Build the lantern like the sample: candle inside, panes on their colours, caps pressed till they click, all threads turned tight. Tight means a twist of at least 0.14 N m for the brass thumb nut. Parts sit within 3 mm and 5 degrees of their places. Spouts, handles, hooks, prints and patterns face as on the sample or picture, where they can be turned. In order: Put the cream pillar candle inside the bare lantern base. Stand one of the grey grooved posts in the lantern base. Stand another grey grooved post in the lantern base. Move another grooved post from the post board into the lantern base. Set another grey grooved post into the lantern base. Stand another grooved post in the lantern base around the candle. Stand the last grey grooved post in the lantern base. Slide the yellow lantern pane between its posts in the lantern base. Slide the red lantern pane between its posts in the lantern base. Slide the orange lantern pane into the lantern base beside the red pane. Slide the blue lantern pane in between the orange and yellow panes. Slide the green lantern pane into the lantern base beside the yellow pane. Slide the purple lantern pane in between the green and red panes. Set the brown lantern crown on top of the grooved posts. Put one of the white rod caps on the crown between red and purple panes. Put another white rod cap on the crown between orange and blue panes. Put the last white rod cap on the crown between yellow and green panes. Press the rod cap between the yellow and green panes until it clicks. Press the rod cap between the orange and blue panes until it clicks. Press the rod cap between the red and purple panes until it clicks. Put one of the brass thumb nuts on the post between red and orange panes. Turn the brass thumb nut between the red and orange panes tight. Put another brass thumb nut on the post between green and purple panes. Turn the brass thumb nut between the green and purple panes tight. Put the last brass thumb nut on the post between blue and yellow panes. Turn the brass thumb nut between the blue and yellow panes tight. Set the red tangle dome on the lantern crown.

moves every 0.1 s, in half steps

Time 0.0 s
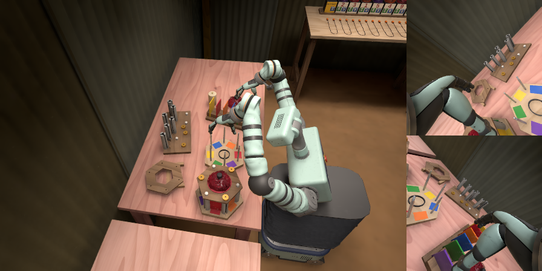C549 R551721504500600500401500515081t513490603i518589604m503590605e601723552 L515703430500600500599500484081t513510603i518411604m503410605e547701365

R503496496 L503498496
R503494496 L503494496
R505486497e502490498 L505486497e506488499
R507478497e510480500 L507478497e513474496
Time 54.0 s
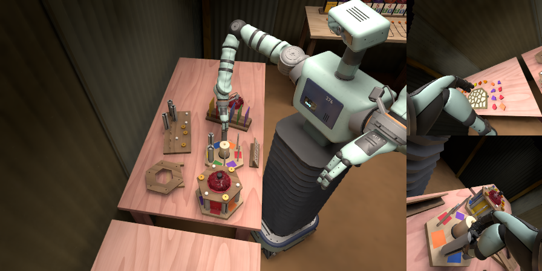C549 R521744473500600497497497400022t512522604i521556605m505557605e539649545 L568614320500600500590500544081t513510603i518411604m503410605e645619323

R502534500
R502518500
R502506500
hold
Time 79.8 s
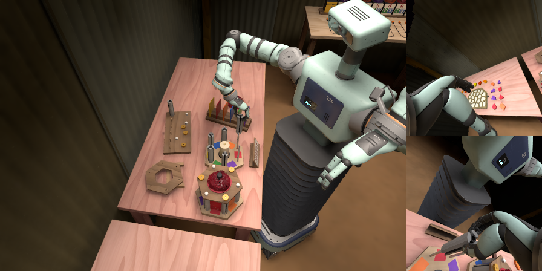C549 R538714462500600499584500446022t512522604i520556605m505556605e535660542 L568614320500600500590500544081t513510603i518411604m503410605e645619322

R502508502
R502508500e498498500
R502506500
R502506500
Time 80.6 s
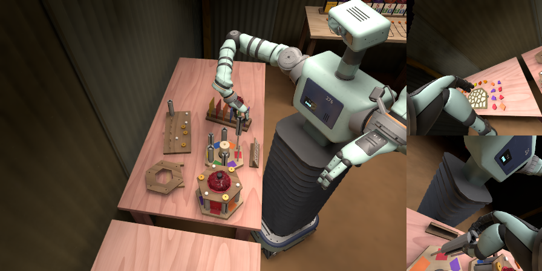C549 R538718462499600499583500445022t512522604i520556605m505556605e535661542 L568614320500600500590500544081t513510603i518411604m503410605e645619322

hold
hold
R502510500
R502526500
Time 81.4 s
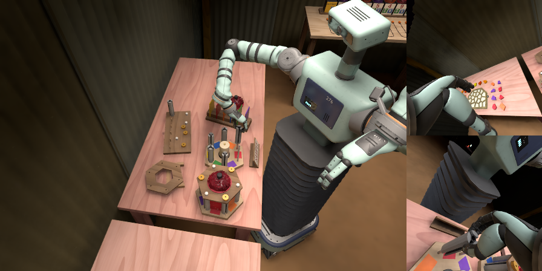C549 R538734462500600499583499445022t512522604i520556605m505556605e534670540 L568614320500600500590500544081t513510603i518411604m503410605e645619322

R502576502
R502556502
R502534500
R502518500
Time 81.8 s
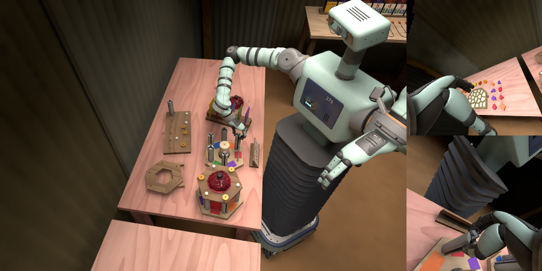C549 R538749462500600499583500445022t512522604i520556605m505556605e534679539 L568614320500600500590500544081t513510603i518411604m503410605e645619322

R502506500500500502500
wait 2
Rt500509498i499495499m500495499
Rt501500500i500499500m500499500
Rt500499500i500501500m500501500
Rt500499500i500502500m500502500
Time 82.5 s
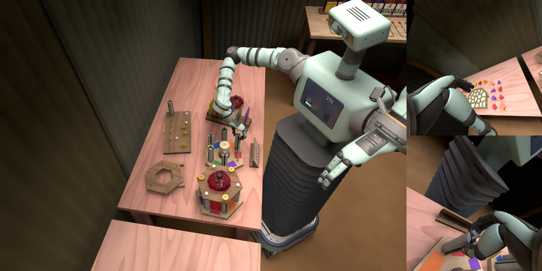C549 R538749462499600498583500445026t513519604i520558605m505558605e535679538 L569614320500600500590500544081t513510603i518411604m503410605e645619322

Rt500499500i500502500m500502500
Rt500498500i500503500m500503500
R502498502t500493500i500507500m500508500
Rm500507500
hold
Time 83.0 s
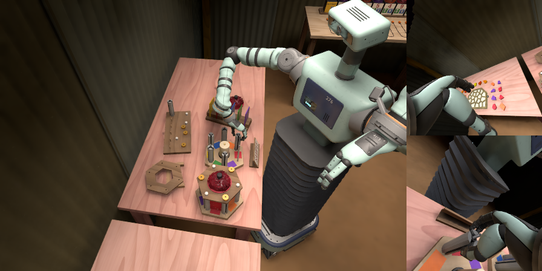C549 R537749462499600498583500445037t512515604i520564605m505564606e535680539 L568614320500600500590500544081t513510603i518411604m503410605e645619322

Rt500498500
hold
hold
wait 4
R502490500
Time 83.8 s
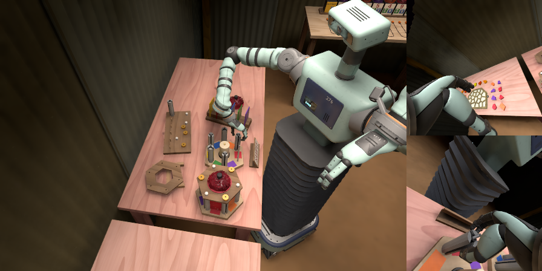C549 R538749462499600498583500445041t512512604i520566605m505566606e535680539 L568614320500600500590500544081t513510603i518411604m503410605e645619322

R502478500
R502462500
R502446502
R500442502500506500500
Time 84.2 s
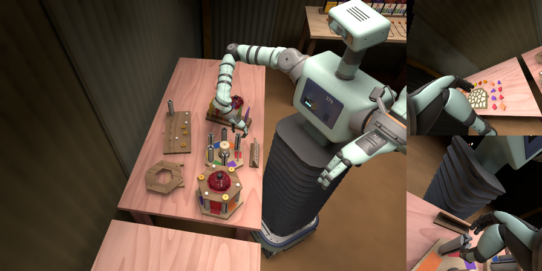C549 R538742462499600498583500445041t512512604i520566605m505566606e534675540 L568614320500600500590500544081t513510603i518411604m503410605e645619322

R497452506500516500500
R490460510500526500500
R481464517500534500500
R474468521498538500500
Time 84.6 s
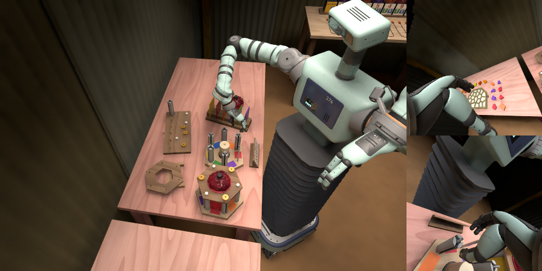C549 R535732464498600499572501430041t512512604i520566605m505566606e537667545 L568614320500600500590500544081t513510603i518411604m503410605e645619322

R468474527498538498500
R464478530500538498500
R461482531500538500500
R460484531500536500500
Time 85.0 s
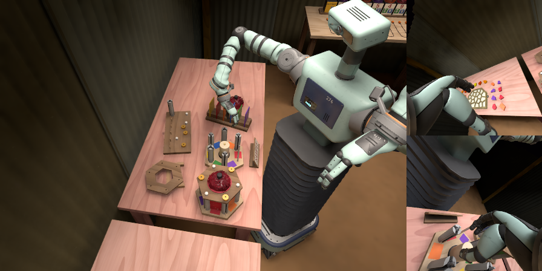C549 R527728470499600499548499413041t512512604i520566605m505566606e543659551 L568614320500600500590500544081t513510603i518411604m503410605e645619322

R457486533500536500500
R457488535500538500500
R454490536502538502500
R454492536502538502500
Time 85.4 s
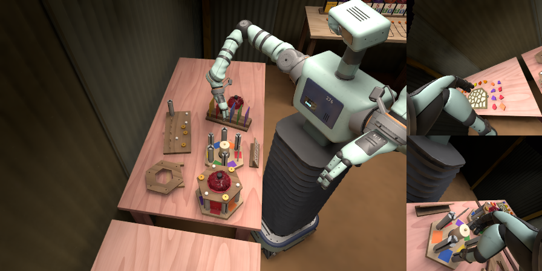C549 R517726478499600500522500402041t512512604i520566605m505566606e548653554 L568614320500600500590500544081t513510603i518411604m503410605e645619322

R452492536500538500500
R452494538500538500500
R452496540500538500500
R450496539500536500500
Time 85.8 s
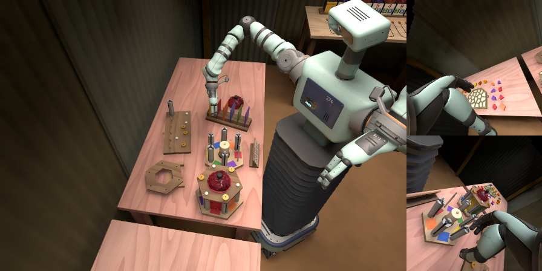C549 R506725486499600500493500400041t512512604i520566605m505566606e551650556 L568614320500600500590500544081t513510603i518411604m503410605e645619322

R450496539500536500500
R449498541500538502500
R447498541502538502500
R448498539502538500500
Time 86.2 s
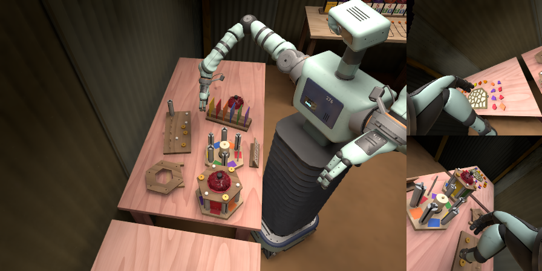C549 R494725495499600500465500406041t512512604i520566605m505566606e552649556 L568614320500600500590500544081t513510603i518411604m503410605e645619322

R448498539500538500500
R449498541500538502500
R449500541500538502500
R450500539500538500500
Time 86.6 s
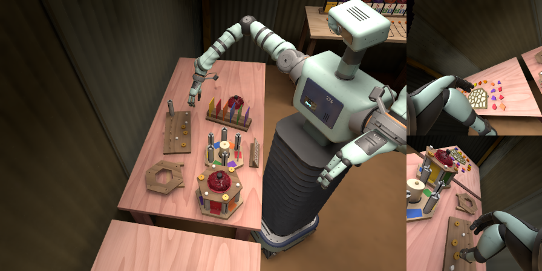C549 R482725504499600500440499420041t512512604i520566605m505566606e552650556 L568614320500600500590500544081t513510603i518411604m503410605e645619322

R450500539502538500500
R450500539502538502500e485506491
R450502537500538502500e482506488
R452502538500538500500
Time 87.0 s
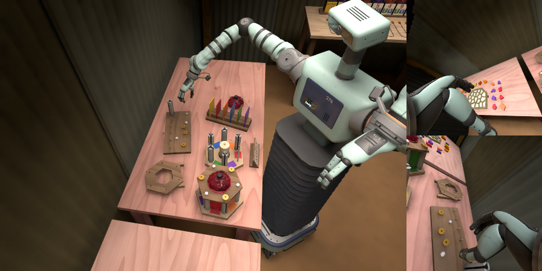C549 R470726512500600500419500441041t512512604i520566605m505566606e549651554 L568614320500600500590500544081t513510603i518411604m503410605e645619322

R452504536502538500500
R452506536502538502500
R455506534502538502500
R457508535500538500500
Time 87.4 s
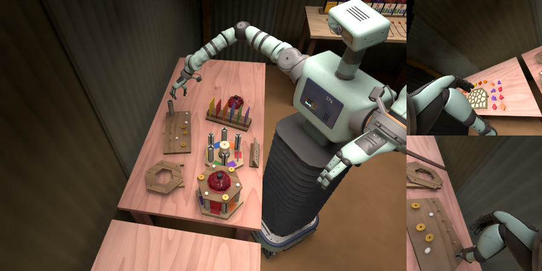C549 R461728520500600500407500463041t512512604i520566605m505566606e545655552 L568614320500600500590500544081t513510603i518411604m503410605e645619322

R457510533500538500500
R460512531502536500500
R462514529502538502500
R464520528502538502500
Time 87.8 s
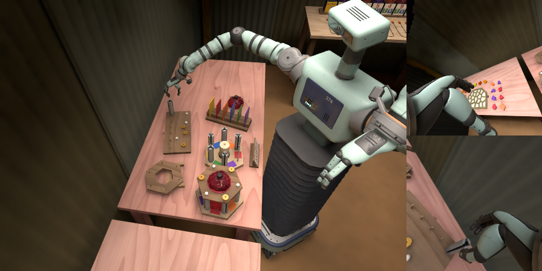C549 R450732528500600500400500494041t512512604i520566605m505566606e539660547 L568614320500600500590500544081t513510603i518411604m503410605e645619322

R467522524502538500500
R474528521502538500500
R479532514500536500500
R486532508500528500500
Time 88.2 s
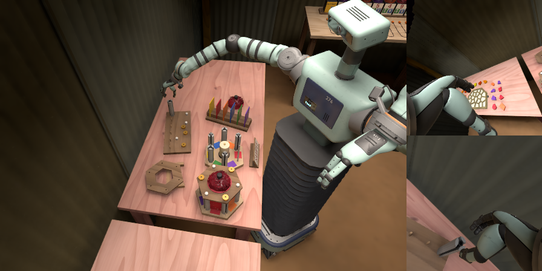C549 R444737532500600500402500519041t512512604i520566605m505566606e534666541 L568614320500600500590500544081t513510603i518411604m503410605e645619322

R497528504502516502500
R502518500502508502500
hold
hold
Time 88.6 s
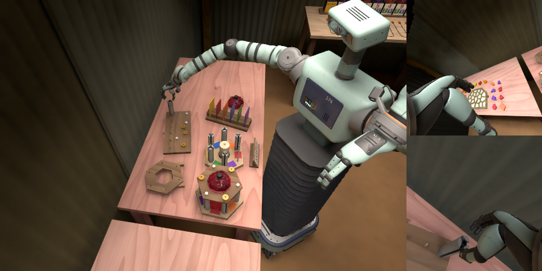C549 R443743533499600500405500531041t512512604i520566605m505566606e532669539 L568614320500600500590500544081t513510603i518411604m503410605e645619322

hold
hold
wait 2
R504496499
hold
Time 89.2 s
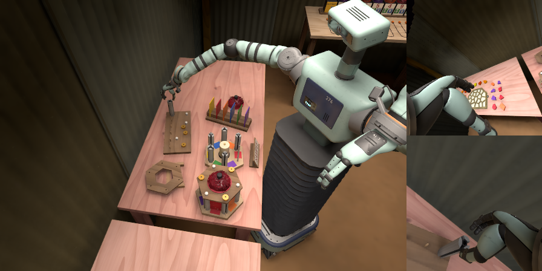C549 R443743533499600500405500530041t512512604i520566605m505566606e532669539 L568614320500600500590500544081t513510603i518411604m503410605e645619322

hold
hold
R502504500
R502514500500498498500
R502520500
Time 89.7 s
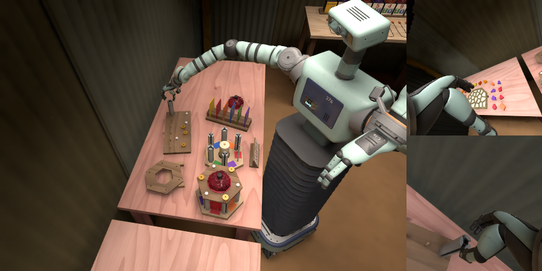C549 R443744533500600500405500530041t512512604i520566605m505566606e532670538 L568614320500600500590500544081t513510603i518411604m503410605e645619322

R502522502t500503500i500497500m500497500
R504522501t500506500i500495500m500494500
R504516501
R504508499t500505500i500495500m500494500
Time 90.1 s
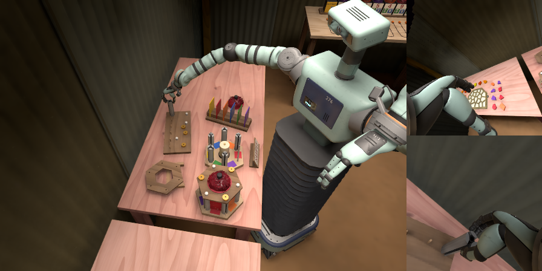C549 R443750533501600500404501529032t512517604i520562605m505561606e532674536 L568614320500600500590500544081t513510603i518411604m503410605e645619322

Rt500504500i500496500m500494500
R502496500t500504500i500496500m500494500
Rt500504500i500495500m500497499
Rt500499500m500500499
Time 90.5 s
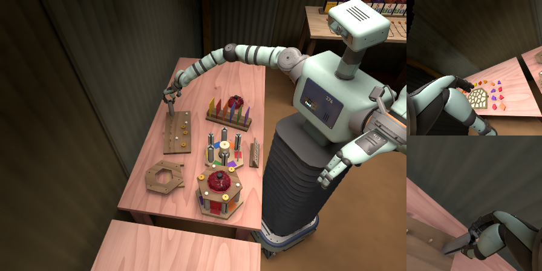C549 R443750533500600500404500530025t512519605i520557605m505557606e531674536 L568614320500600500590500544081t513510603i518411604m503410605e645619322

Rt500502500i499500500m500498499
Rt501509498i499498499m500494498
Rt502516496i499495499m500492498
R502494500t502518495i499493498m500491497
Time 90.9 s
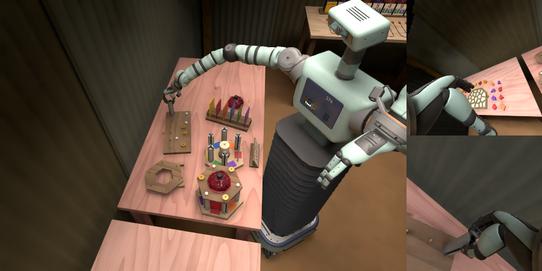C549 R443750533500600500404500530024t513519605i520557605m505556605e531674536 L568614320500600500590500544081t513510603i518411604m503410605e645619322

R502484498
R504470499t501516496i499492498m500491497
R504458499500496500500
R505448497500492500500t501517496m500490497
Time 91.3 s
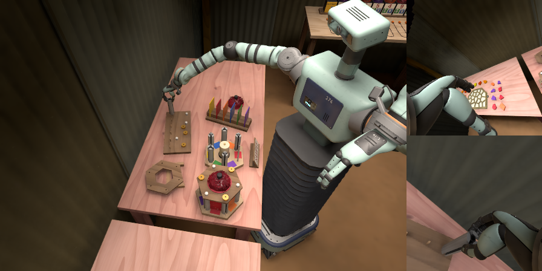C549 R443746533500600500404500529023t513521604i520556605m505556605e532671538 L568614320500600500590500544081t513510603i518411604m503410605e645619322

R513442484500484500500t501517495
R522440470500474500500t501518495m500490496
R534442451500468500500e518450526
R543446437500464500500e521454526
